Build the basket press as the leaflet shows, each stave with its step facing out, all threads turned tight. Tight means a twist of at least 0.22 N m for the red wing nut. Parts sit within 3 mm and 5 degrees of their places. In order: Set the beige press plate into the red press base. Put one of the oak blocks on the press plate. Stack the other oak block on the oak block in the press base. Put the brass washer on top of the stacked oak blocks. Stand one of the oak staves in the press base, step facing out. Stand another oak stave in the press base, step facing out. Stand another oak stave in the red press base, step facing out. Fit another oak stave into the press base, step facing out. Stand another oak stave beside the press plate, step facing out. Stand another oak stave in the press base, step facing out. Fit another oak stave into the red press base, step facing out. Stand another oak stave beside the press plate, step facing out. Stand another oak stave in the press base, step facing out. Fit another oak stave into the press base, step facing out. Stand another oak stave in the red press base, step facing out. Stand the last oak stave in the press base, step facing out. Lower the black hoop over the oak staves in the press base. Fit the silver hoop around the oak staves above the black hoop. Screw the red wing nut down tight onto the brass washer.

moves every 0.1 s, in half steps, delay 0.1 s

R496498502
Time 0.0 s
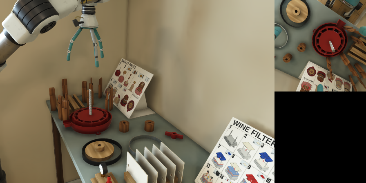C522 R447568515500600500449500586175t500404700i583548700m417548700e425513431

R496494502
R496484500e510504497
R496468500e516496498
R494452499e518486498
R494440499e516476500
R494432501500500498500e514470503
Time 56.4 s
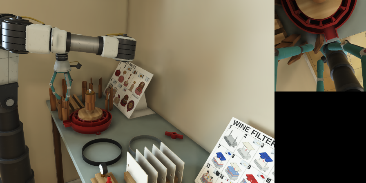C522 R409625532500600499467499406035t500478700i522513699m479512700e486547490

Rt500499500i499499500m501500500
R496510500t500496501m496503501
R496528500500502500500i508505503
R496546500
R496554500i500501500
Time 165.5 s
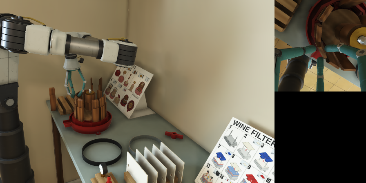C522 R422622539506600500558497419023t500482699i516509699m485509699e487551485

R418454565500512504500e460484603
R401490575500514504500e447500616
R394514582500516504500
R392526582500518504500
R392530582502518504500
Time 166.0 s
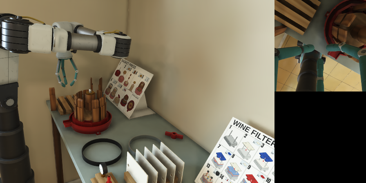C522 R406614552504600500552498414030t500479699i518510700m482510699e478548506

R392532580502518504500
R392532582502516504500
R403534573502512504500
R420538561502508502500
R446534539
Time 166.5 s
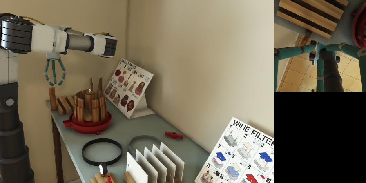C522 R385621569501600499541498409030t500479699i518510700m482510699e461553527

R470520521
hold
hold
hold
hold
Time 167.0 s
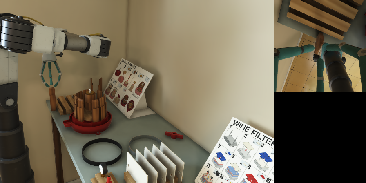C522 R378625574501600499539499408030t500479699i518510700m482510699e455556532

hold
R498518500500494500500
R498538500500488500500
R498554498
R496556500
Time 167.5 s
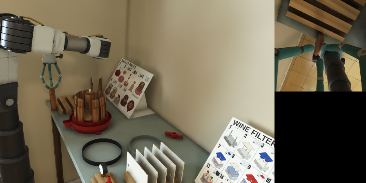C522 R378629574501600499543499410030t500479699i518510700m482510699e455557531

R496540500
hold
hold
R498500500t500502500i497499500m502499500
Rt500504500i496497500m504498500
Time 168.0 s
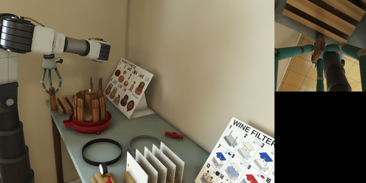C522 R378635574500600500544499410030t500479699i518510700m482510699e455561531

Ri496497500m504498500
Rt500504500i496497500m504498500
Rt500504500i495498500m504498500
Rt500504500i495498500m504498500
Rt500504500i495498500m504498500
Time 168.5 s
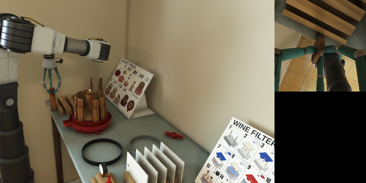C522 R378635574500600500544499410015t500485699i511507700m488507699e455561530

Rt500504500i496497500m504497500
Rt500499500i500499500m504497500
Rm504497500
Rm505497500
Rm505496500
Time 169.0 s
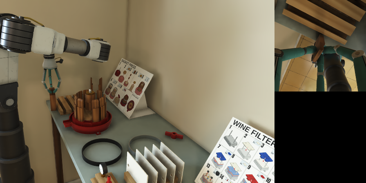C522 R378635574500600500544499410011t500485700i509505700m493505700e455561530

Rt500502500i497498499m503498499
Rt500507498i491495497m507495496
Rt500512496i486492494m512492493
Rt500513495i486492493m514491492
R498494500t500513495i486491493m514490493
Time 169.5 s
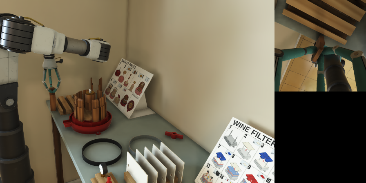C522 R378635574500600500544499410005t500486699i506504699m496504699e455561530

R498466498i486492494
R501434492500502500500t500512496
R510404475500506500500
R521390452500510500500
R533392427500512500500
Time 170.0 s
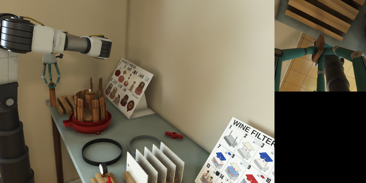C522 R379625572500600500542500409004t500487699i505504698m497504699e457557530

R543404410500514500500
R550414398500514500500
R554420395500516500500e571434428
R558422395500516500500e570428420
R564422398500518498500e571432410
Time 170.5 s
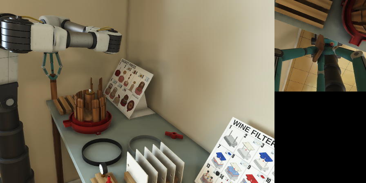C522 R389606553500600501533501406004t500487699i505504698m497504699e469547520

R571422404500518500500e568450396
R579422411500520500500e567456382
R588424418500520500500
R594426424500520500500
R601430431498518498500e551458342
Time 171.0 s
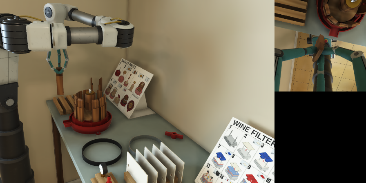C522 R406590534500600503520503402004t500487699i505504698m497504699e483535499

R604432438498518500500e540452327
R610434442500518500500e527462322
R610442442500516500500e517480321
R610472442500514498500
R603510447500514498500
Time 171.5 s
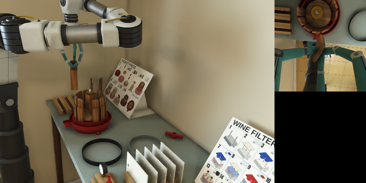C522 R429577521499600503508503400004t500487699i505504698m497504699e491527465

R580560459500512498500
R551600473500512500500
R523626486
R506636497
R498638500
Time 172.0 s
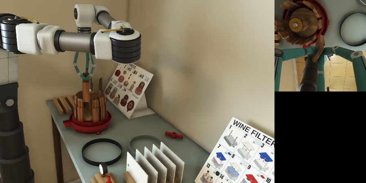C522 R442593515499600503500503400004t500487699i505504698m497504699e490535441

R496632500
R496610498
R496580498
R496546500
hold
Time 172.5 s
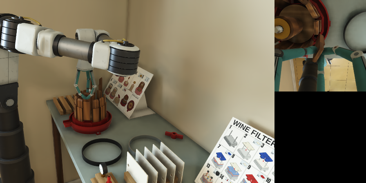C522 R443617514500600503500503400004t500487699i505504698m497504699e489545437

hold
hold
hold
hold
R495498506
R495500510500502498500
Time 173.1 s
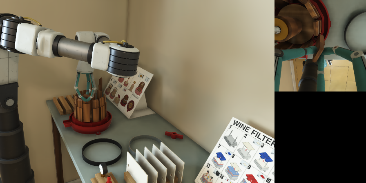C522 R443618514500600503500503400004t500487699i505504698m497504699e489546437

R497502514
R497502514500504500500
R497502514500504500500
R497504512500504500500
R497506510
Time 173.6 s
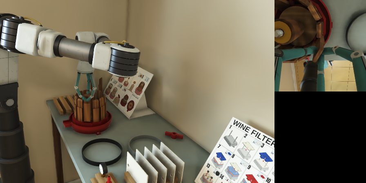C522 R443619517500600503498503400004t500487699i505504698m497504699e489547440

R495508508
R495510506
R496512502
R498512502
R496514502
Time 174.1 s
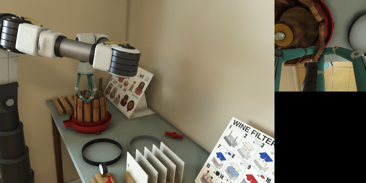C522 R442621518500600503497503400004t500487699i505504698m497504699e489548442

R496512502
R496512502
R496512502
R496512502
R496512502
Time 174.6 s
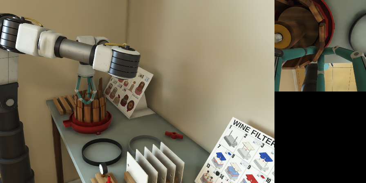C522 R442624518500600503497503400004t500487699i505504698m497504699e489549442

R496512502
R496512502
R496512502
R496508502
hold
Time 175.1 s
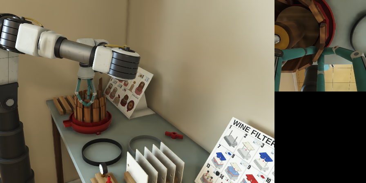C522 R442627519500600503497503400004t500487699i505504698m497504699e489551442

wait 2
Rt500506498i493496497m507495497
Rt500500499i500500501m500500501
Rt500499500i501500500m499500500
Rt500499500i501501500m499501500
Rt500498500i502501499m498501499
Rt500498500m498501500
Rt500497500i503501500m496502500
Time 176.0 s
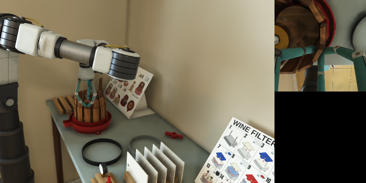C522 R442628519500600503497503400010t500483699i507505698m494505699e489551442

Ri506503500m494503500
Rt500500501i506503501m493503500
Rt500502501
R496482500i502501501m497501501
R496450502
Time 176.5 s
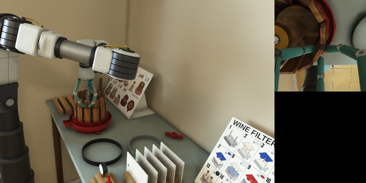C522 R442628519500600503497503400021t500483700i514508699m487509699e489551442

R497414510t500496500i504502500m495502500
R496388526502498500500i504502500
R495390552502494498500e511460551
R494408586502492498500e514466582
R495442614504492498500
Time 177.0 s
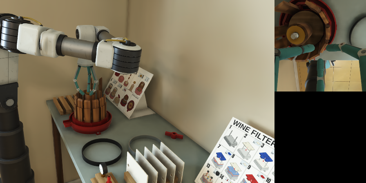C522 R442610524501600505499505400030t500479700i518511699m482511699e490546446

R496476632504490498500
R493502638504490496500
R493518638506488497500
R493524640506488497500
R495526638508488497500
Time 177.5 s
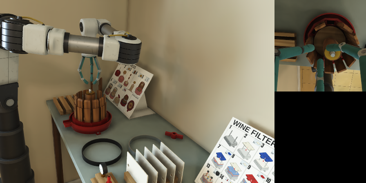C522 R442608551501600507506507400030t500479700i518511699m481511699e491545472

R495526640509488495500
R495526638509488495500
R493526638509488495500
R495526638509488495500
R495526638508488497500
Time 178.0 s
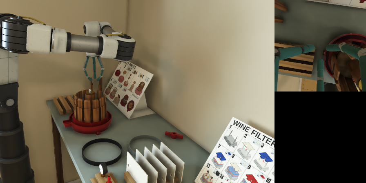C522 R441613580503599511515511402030t500479700i518511699m481511699e485548494

R495524640508488497500
R493524640506490497500
R493524640507490495500
R493526638507490495500
R495526638507492495500
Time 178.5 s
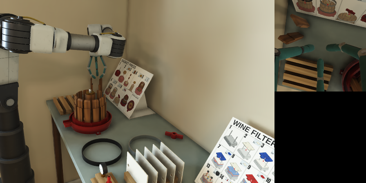C522 R441619609504599515523514404030t500479700i518511699m481511699e473550514

R496528626506494497500
R496532604506496497500
R495528572
R498518538504498498500
hold
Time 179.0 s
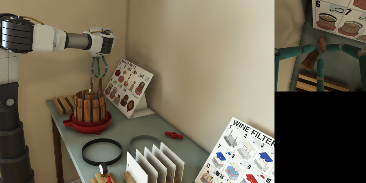C522 R441625632505598518527516405030t500479700i518511699m481511699e458551531

hold
hold
hold
R496518500
R496538502
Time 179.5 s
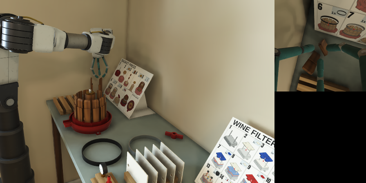C522 R441626633505598519527517405030t500479700i518511699m481511699e457551532

R496552500
R496552500t500504500i498498500m502499500
R496536500t500506500i496497500m504497500
Rt500506500
Rt500506500i496498500m504497500
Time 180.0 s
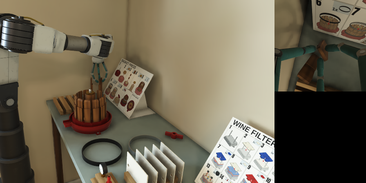C522 R441635633505598519527517405022t500484700i515509699m484509699e455556532

Rt500506500i496498500m504498500
Rt500506500i496498500m504498500
Rt500506500i496498500m504498500
Rt500501500i500500499m504498500
Ri500500499m504498500
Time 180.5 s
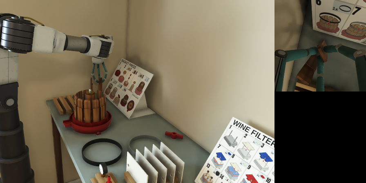C522 R441636633505598519527517405011t500492700i512507700m489506700e455556532

Rt500499499m505498500
Rm505498500
Ri499500500m505497500
Rt500502500i498499500m502499499
Rt500506498i492496497m507496496
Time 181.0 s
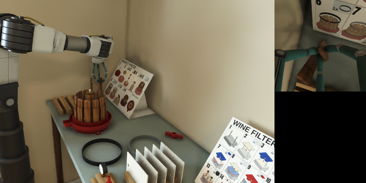C522 R441636633505598519527517405009t500491699i514508700m494503700e455556532

Rt500510496i486492495m512494494
Rt500512495i484491493m515492493
R498492500t500510496
R498464500
R498430500i485491494
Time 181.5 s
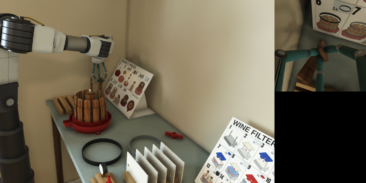C522 R441635633505598519527517405004t500494698i512507699m496501699e455556532

R496392500
R496368500
R496356498498504500500
R497352494498510500500
R496354482496520502500
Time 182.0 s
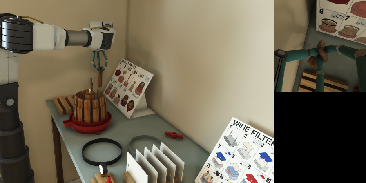C522 R441613633505598519526517405004t500494698i512507699m496501699e457546532

R496362461494532501500
R497384429494544501500
R497410401492552501500
R498442375492558501500
R499470363492562499500
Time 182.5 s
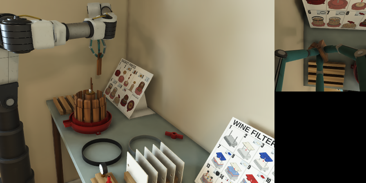C522 R441588621508599514500514401004t500494698i512507699m496501699e462532529

R499490357492566499500
R498500355492568497500e557480425
R498506355492568497500e554460421
R498510355492568495500e547462424
R497524357494566495500e544466422
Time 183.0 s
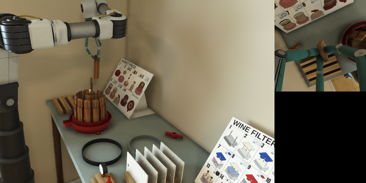C522 R442586591514599505456511411004t500494698i512507699m496501699e475528514

R497544365495564493500e539478425
R497572383495558493500
R497596407495552493500
R496618439497542494500
R495626465498532496500
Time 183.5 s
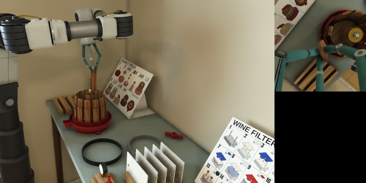C522 R442599566519598495424512437004t500494698i512507699m496501699e482525500

R496610484498520496500
R497584494
R496548498
R496522500
hold
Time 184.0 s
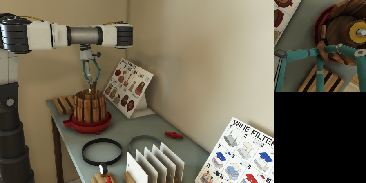C522 R442618563520598492417513446004t500494698i512507699m496501699e483536500

hold
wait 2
R496500498500502500500
R494504495
R495508493500504500500
R495508493500504500500
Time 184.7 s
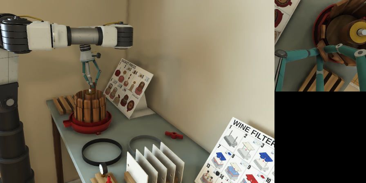C522 R442619563520598492417513446004t500494698i512507699m496501699e483537500

R495510493
R496510496
R496512498500502500500
R496512500
R498512498
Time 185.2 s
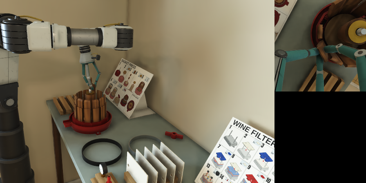C522 R442621562520598492416513448004t500494698i512507699m496501699e483538500

R498512498
R498512496
R498512496
R498510496
R498510496
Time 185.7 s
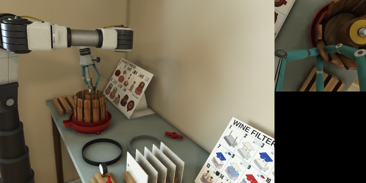C522 R442624561520598492415513448004t500494698i512507699m496501699e483540499

R498510496
R498512496
R498512496
R498510496
R498506496
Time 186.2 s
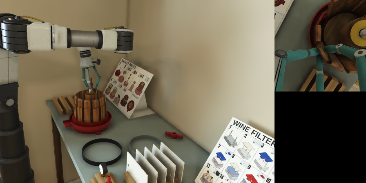C522 R442627560520598492415513448004t500494698i512507699m496501699e483541499

hold
hold
hold
Rt500507497i489493496m511495495
Rt500502499i496498499m504498499
Rt500499500i501500500m499500500
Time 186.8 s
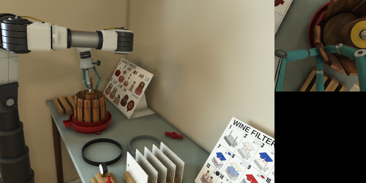C522 R443628560520598492415513448004t500494698i512507699m496501698e483542498

Rt500499500i501501500m499501500
Rt500498500i501501500m498501500
Rt500498500i501501500m498501500
Rt500494500i504502499m494504500
Rt500493501i504502500m492505501
Rt500494501i502501500m494505501
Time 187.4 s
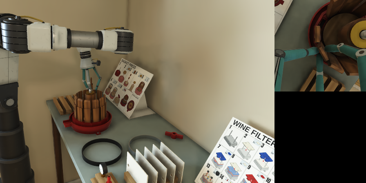C522 R443628560520598492415513448013t500489698i516509699m492503699e483542498

Ri499499500m497503500
R496494500t500498500i497498500
R496470500t500499500m499501500
R496438504502498500500t500496500i501501500m496502500e502464496
R495406514502494502500t500496500i503502500
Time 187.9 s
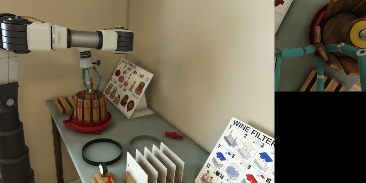C522 R442627560520598492415513448022t500483699i516509699m486508699e483541498

R491390529504486504500m497502500
R486402559505478509500
R480428588505472511500
R476466610507468513500
R473496620509464513500
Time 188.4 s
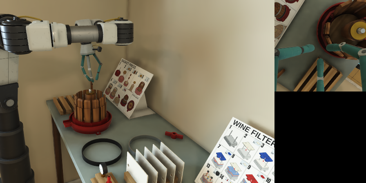C522 R441609568516599496421511440030t500479699i519511699m482511699e482532501

R472520624511462511500
R472532622513460511500
R472536622515460509500
R472536622515460509500
R472538622515462509500
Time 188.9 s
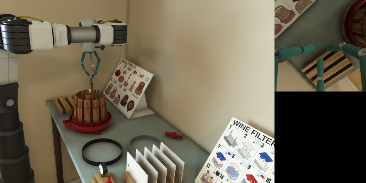C522 R435612594507600506438509422030t500479699i519511699m482511699e475536513

R472538624515464507500
R472540624516468505500
R473538620516472505500
R474540600512478503500
R481538575
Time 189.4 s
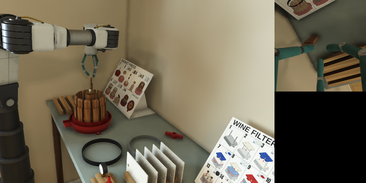C522 R430620620499599516459514410030t500479699i519511699m482511699e464544526

R486530543506492501500
hold
R495504506
hold
hold
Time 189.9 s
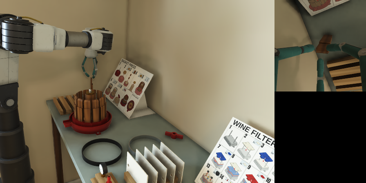C522 R427626630497598519465517408030t500479699i519511699m482511699e458548532

hold
R498518500500502500500
R498538500
R496554500
R496552502
R496538500
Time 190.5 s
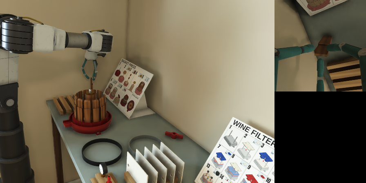C522 R427631630496598519464517408030t500479699i519511699m482511699e457550532

hold
hold
Rt500502500i498499500m502499500
Rt500504500i496497500m504498500
hold
